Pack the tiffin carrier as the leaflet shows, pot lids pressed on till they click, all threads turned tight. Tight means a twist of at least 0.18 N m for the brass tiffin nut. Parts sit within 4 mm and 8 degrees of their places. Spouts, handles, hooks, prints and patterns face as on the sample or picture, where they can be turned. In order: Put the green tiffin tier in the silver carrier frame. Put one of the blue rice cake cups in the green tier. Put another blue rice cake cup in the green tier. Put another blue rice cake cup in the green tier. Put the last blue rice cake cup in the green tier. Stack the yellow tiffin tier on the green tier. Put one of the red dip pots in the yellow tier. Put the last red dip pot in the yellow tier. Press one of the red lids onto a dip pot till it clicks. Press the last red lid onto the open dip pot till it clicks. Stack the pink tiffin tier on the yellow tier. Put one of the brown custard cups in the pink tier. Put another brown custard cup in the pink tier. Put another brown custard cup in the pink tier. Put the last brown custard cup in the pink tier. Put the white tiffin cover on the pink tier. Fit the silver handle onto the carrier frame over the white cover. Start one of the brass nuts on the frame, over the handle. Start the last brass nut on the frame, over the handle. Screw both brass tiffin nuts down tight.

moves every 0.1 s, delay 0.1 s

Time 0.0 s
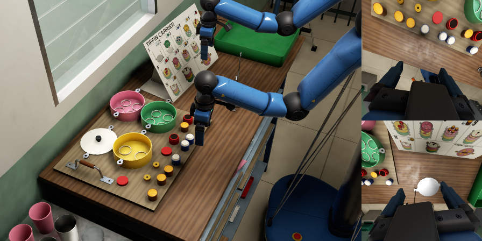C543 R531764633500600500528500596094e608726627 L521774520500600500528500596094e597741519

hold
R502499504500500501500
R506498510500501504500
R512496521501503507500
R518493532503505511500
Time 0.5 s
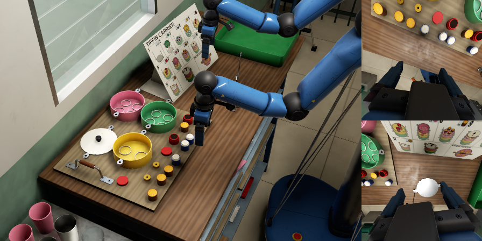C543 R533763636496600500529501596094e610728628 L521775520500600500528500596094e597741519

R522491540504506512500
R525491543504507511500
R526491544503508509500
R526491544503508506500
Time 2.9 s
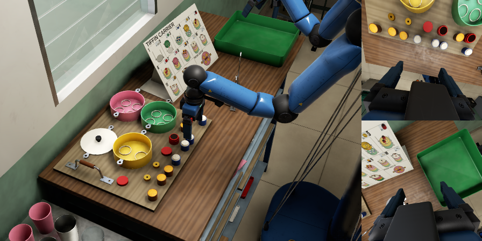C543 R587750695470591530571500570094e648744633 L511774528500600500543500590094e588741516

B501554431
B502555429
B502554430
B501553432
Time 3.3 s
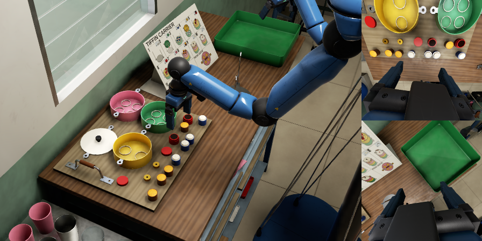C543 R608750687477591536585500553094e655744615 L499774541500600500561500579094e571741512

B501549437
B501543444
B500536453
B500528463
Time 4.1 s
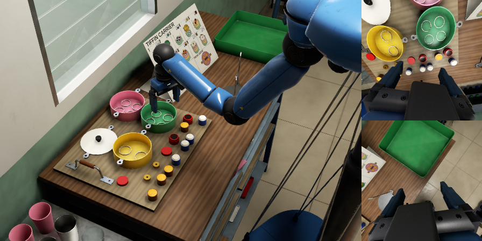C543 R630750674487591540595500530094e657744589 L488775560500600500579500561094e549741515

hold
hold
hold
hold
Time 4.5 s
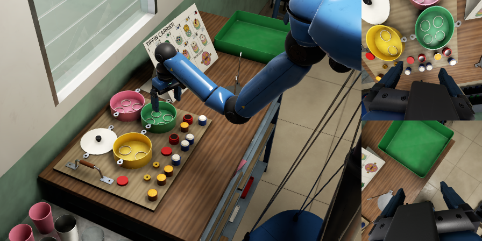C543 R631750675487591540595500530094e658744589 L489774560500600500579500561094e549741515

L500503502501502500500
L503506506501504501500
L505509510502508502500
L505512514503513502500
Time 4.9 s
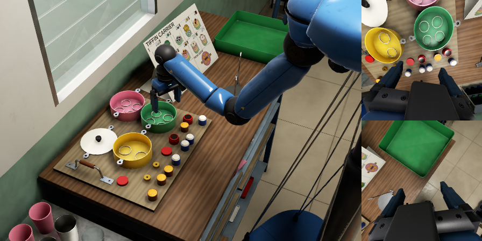C543 R630750674487591540595500530094e658744589 L489776562499600501582500557094e550741514

L505514515504515502500
L505515515505515503500
L505516515506516503500
L506516515506516502460
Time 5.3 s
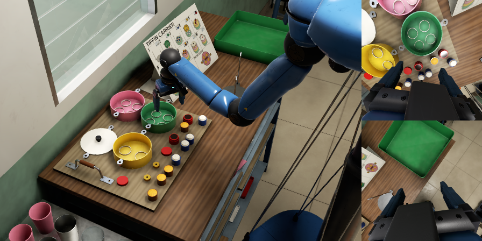C543 R631750674487591540595500530094e658744589 L491783569496600508593500537094e553742514

L506516515505516501460
L506516516505516501460
L506517516506516501500
L507518515506516501460
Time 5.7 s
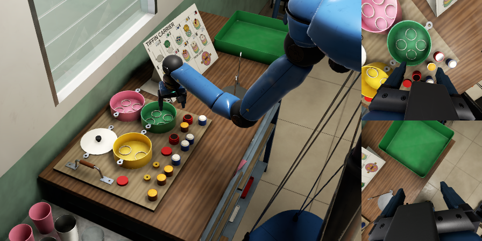C543 R631750674487591540595500530094e658744589 L494790575498598517599500513072e555743513

L507519514506515500460
L506519513505514500472
L504516510503509500500
L503512506502504500500
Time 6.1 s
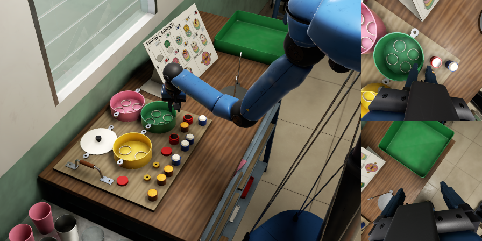C543 R631750674487591540595500530094e658744589 L497799581503597525600500490022e555743514

L501507502
hold
L500500500
hold
hold
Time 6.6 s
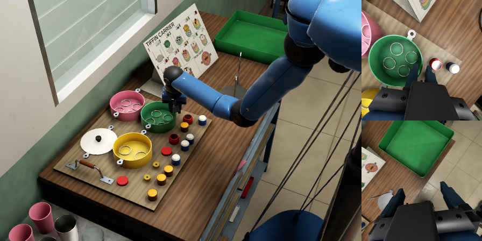C543 R631750674487591540595500530094e658744589 L497801583503597526599500488022e555743514

hold
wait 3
L501504501
L501509502
L501515502
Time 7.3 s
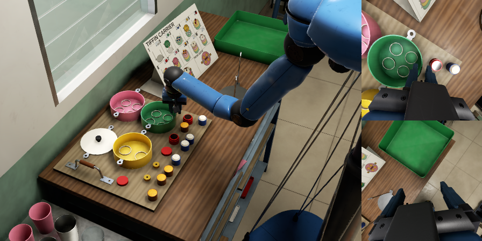C543 R631750674487591540595500530094e658744589 L498803583503597526599500489022e555743514

L501519501499501500500
L500516501
L500511500
hold
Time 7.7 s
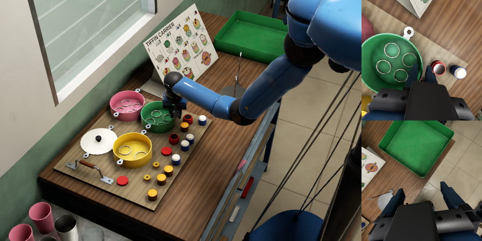C543 R631750674487591540595500530094e658744589 L498810584504597525599500488022e554743515

hold
L500500500
L500500500500500500478
L500500500
L500501500
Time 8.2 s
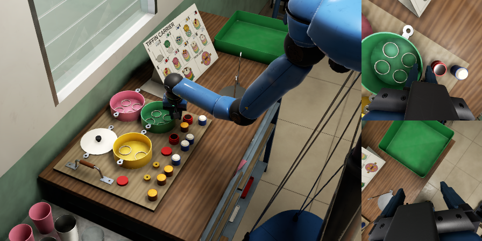C543 R631750674487591540595500530094e658744589 L498811583503597525599500488022e554743515

hold
hold
hold
hold
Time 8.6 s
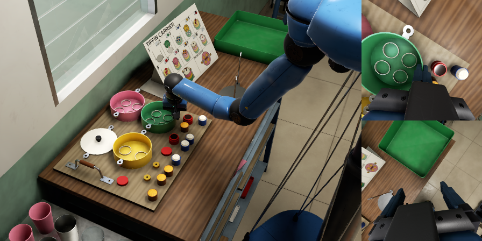C543 R631750674487591540595500530094e658744589 L498811583504597525599500488004e554743515

hold
L500491500
L502481502
L510472510500499501500
L522467520500498501500
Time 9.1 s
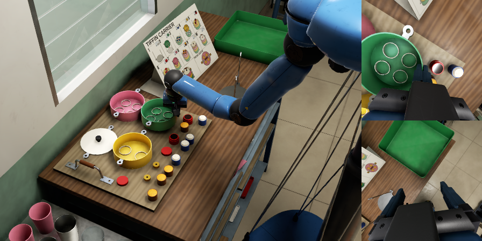C543 R630750674487591540595500530094e658744589 L498807584504597525599499488004e555743515

L532471529500498501500
L537479534501497500500
L539483535501496500500
L539483535500496500500
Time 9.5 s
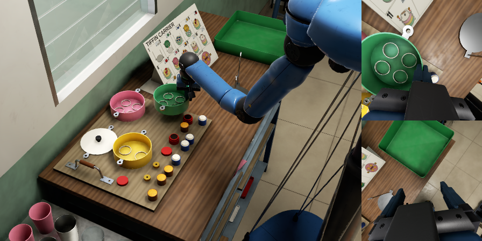C543 R631750674487591540595500530094e658744589 L511795595502597525600500492004e560743518

L538483535500497500500
L538482535501497500500
L539483535501496500500
L540483535500496500500
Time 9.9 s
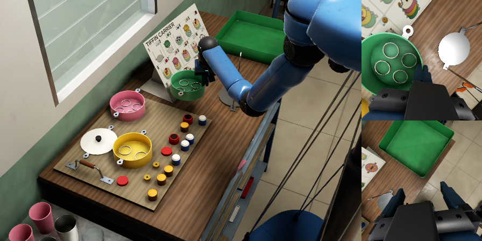C543 R630750674487591540595500530094e658744589 L531787612501597525600500499004e565742525

L541483533500497501500
L541482531501497501500
L543482529500496500500
L544482526500496500500
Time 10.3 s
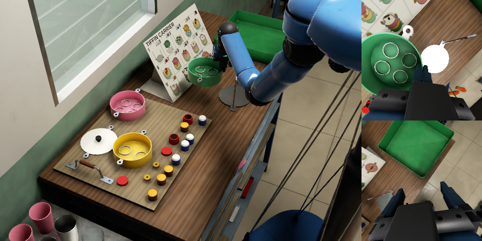C543 R631750674487591540595500530094e658744589 L547781625499597525600500504004e570738535

L546481520500497500500
L549482514501497500500
L550485503501496500500
L547488495500497500500
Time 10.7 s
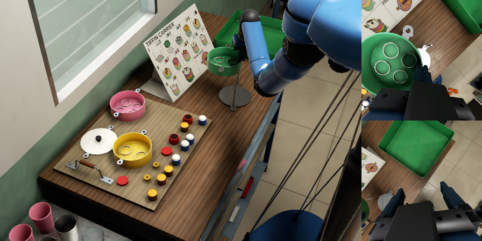C543 R630750674487591540595500530094e658744589 L571772634498597525599500511004e578734542

L530497493
L514505496
L505507498500500500500
L502504500
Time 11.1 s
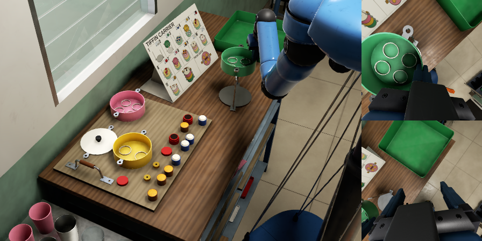C543 R631750674487591540595500530094e658744589 L583772632497597525599499513004e584736540

L501502500500500501500
hold
L501500499
hold
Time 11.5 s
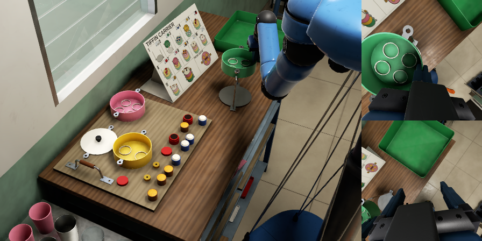C543 R630750674487591540595500530094e658744589 L583773632497597525599500513004e584736540

hold
L500499500
hold
hold
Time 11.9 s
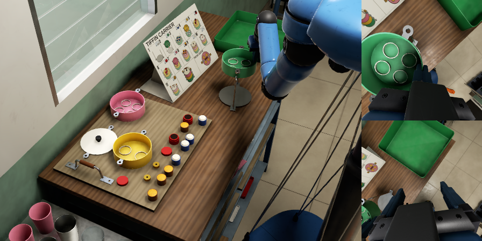C543 R630750674487591540595500530094e658744589 L584773632497597525599500513004e584736540

hold
L500501499
L500503499
L500504500
L500503500500501501500
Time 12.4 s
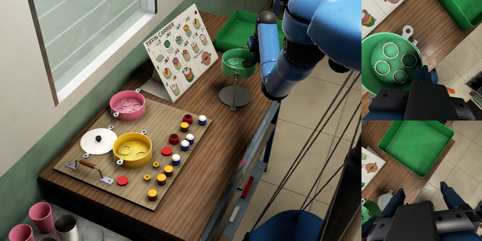C543 R631750674487591540595500530094e658744589 L584774632497597525599500513004e584736539

L500503500
L500504499
L500504499
L500504499
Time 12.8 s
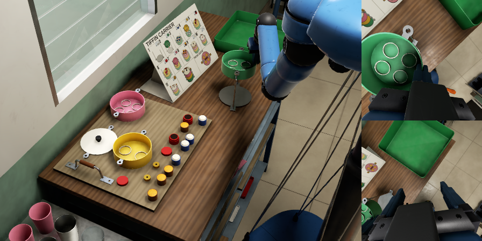C543 R630750674487591540595500530094e658744589 L584776632497597525599500512004e584737539

L500504500
L500504500
L500504500
L500504499
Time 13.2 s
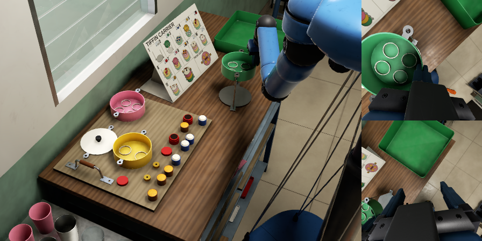C543 R631750674487591540595500530094e658744589 L584778632497597525599500512004e584737539

hold
hold
hold
L500507500
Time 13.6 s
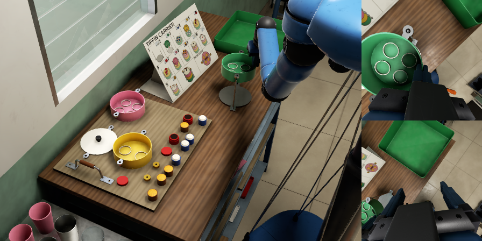C543 R631750674487591540595500530094e658744589 L584779632497597525599500512004e584737538

L499516500
L499524500
L500529500
L500532499
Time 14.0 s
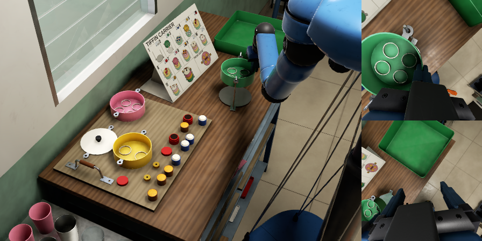C543 R631750674487591540595500530094e658744589 L583788632497597525599500512004e584737538

L500532499
L500532500
L500532500
L500529499
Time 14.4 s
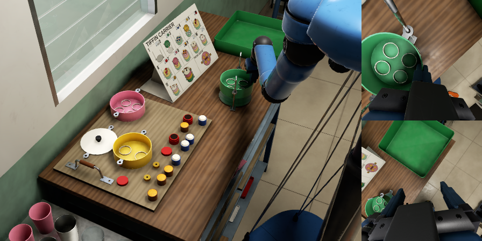C543 R631750674487591540595500530094e658744589 L583803632497597525599500512004e584738537

L500524499
L500515500
L500507500500500500512
L500502500
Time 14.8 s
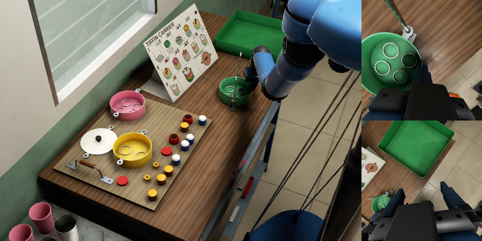C543 R631750674487591540595500530094e658744589 L583812632497597525599500512004e584736539

hold
hold
hold
hold
L500492499
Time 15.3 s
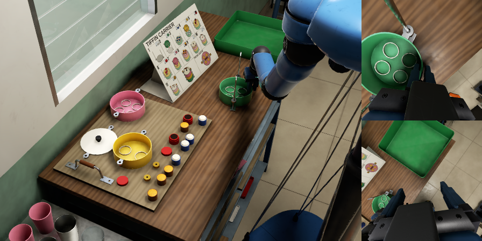C543 R631750674487591540595500530094e658744589 L583813632497597525599500512016e584736539

L499483497
L495478482501497500500
L491478464501493500500
L488485452501490500500
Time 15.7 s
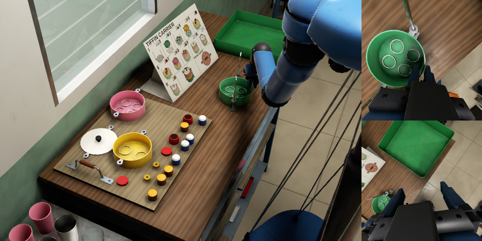C543 R631750675487591540595500530094e658744589 L582805626496596526599500515016e584740534

L485492448501488501534
L482496447501488501500
L478498449502487500500
L471499453502487501500
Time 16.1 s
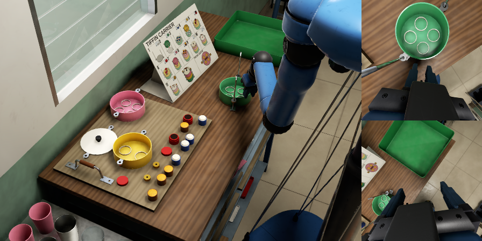C543 R631750674487591540595500530094e658744589 L574801604491596527595500532030e583749511

L464498458501487501500
L456498467501487501500
L451498475501487501500
L447498482501487501500
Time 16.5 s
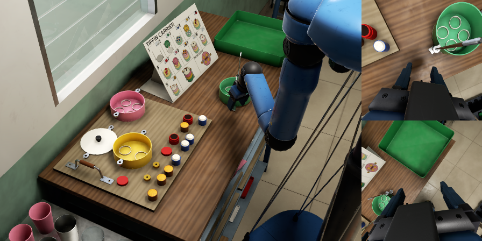C543 R631750674487591540595500530094e658744589 L557800588485595527586500550050e582751494

L445499488501487501500
L445502491501488502500
L449505493501489502500
L464508495500493501500
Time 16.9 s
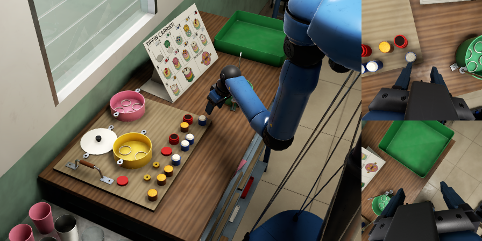C543 R631750674487591540595500530094e658744589 L536800583479594526577499564050e581751495

L480510497500497501500
L491507499500499501500
hold
L500500500
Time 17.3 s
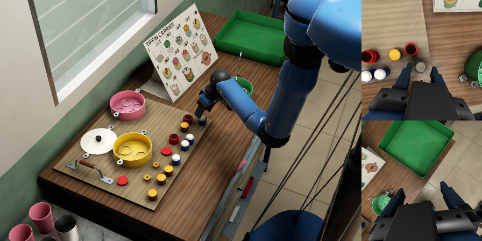C543 R630750674487591540595500530094e658744589 L525803582477594525572500569050e578751497

hold
hold
L499506500
L499512500
L500517500
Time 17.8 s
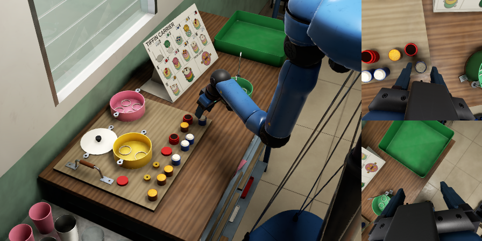C543 R631750674487591540595500530094e658744589 L525805582476594525572500569050e578751497

L500520500
L500518500
L500512500500500500482
L501506499
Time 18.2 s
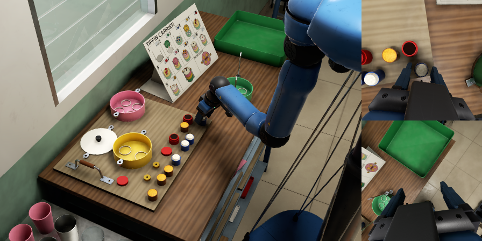C543 R631750674487591540595500530094e658744589 L525812582476594525572500569050e578751498

L500502500
L500501500
hold
hold
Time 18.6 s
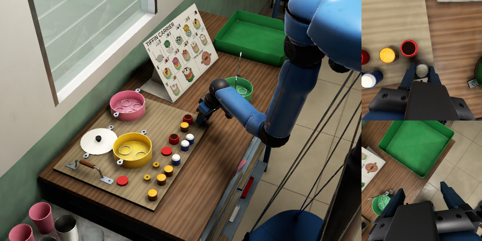C543 R631750674487591540595500530094e658744589 L525814582476594525572500569035e578751498

L500500500500500500496
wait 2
L500493500
L500485503
L498479517500501500500
L497477532500502500500
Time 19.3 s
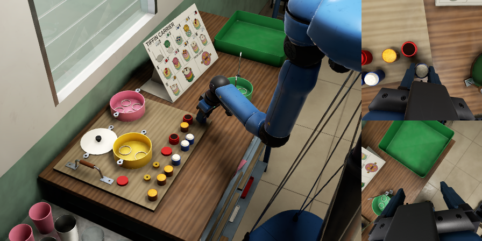C543 R631750674487591540595500530094e658744589 L525810583476594525573500569035e578751498

L501480542500503500500
L508485547500504500500
L517487546500504500500
L524486543500504500500
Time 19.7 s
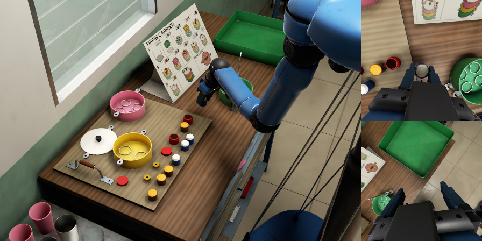C543 R630750674487591540595500530094e658744589 L527802602477594526576500565035e573748511

L530486539500505500500
L533486537501505499500
L535488537501504499500
L536491537500504500500
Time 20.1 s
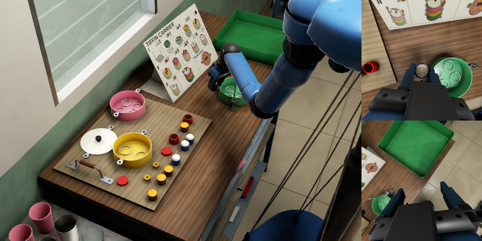C543 R631750674487591540595500530094e658744589 L541796619480594527580500560035e573744524

L535500536500505500500
L533511533500504500500
L526525525500503500500
L517533516
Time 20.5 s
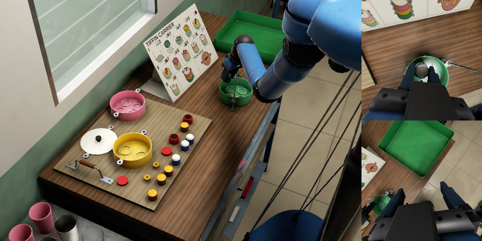C543 R631750674487591540595500530094e658744589 L556799634481594528584501555035e577737537

L508527507
L502516502
L500509500
L500505500
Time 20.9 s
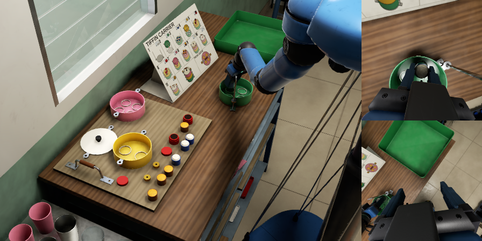C543 R631750674487591540595500530094e658744589 L560809637481594528584501554035e578733544

L500503500
L500502500
hold
hold
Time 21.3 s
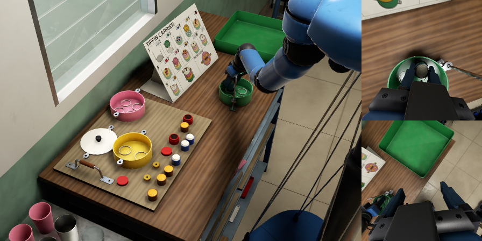C543 R631750674487591540595500530094e658744589 L560810638481594528584500554035e578732545

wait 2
L500503500
L500505500
L501506500
L501507500
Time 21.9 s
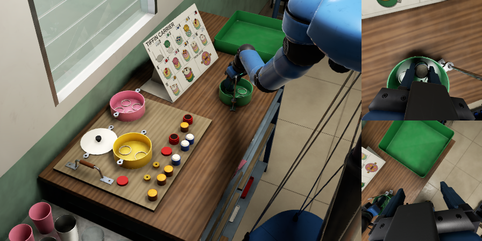C543 R631750674487591540595500530094e658744589 L560812638481594528584500554035e578732545

L500506500
L500505500501500500510
L500503500501500500508
L500502499
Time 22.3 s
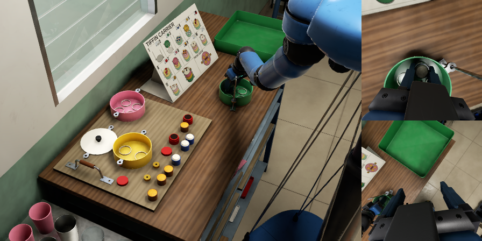C543 R631750674487591540595500530094e658744589 L560815638481594529584500554035e578731546

hold
hold
hold
hold
hold
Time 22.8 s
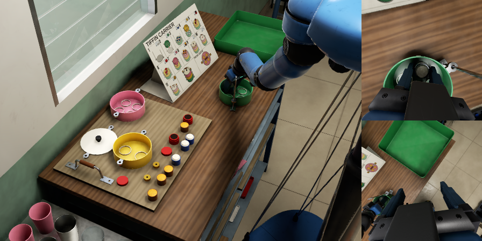C543 R631750674487591540595500530094e658744589 L560815637481594529584500554043e578731546

L500490500
L500480500
L499466498
L496456495499501500500
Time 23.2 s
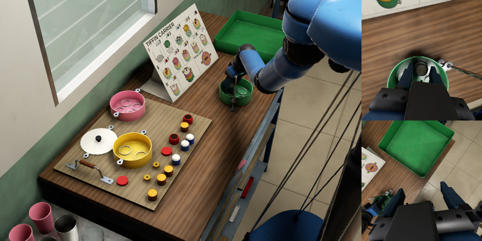C543 R631750674487591540595500530094e658744589 L560811638481594529584500554043e578733544

L487463486498506499500
L477476476497511498500
L472490470496515498500
L470499469496518498507
